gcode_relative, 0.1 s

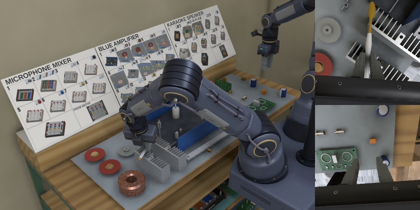R 406 -410 1013, 0 0 -100, -1 -100 0, 34. L 427 340 946, 16 -29 -94, -87 -49 0, 10. Base. Camera -377 949 1730, 65 -55 -51, -67 -74 -6

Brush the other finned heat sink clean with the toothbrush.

T2 G91 G1 X0.0 Y0.0 Z0.0 A0.0 B0.0 C0.0 S0.4
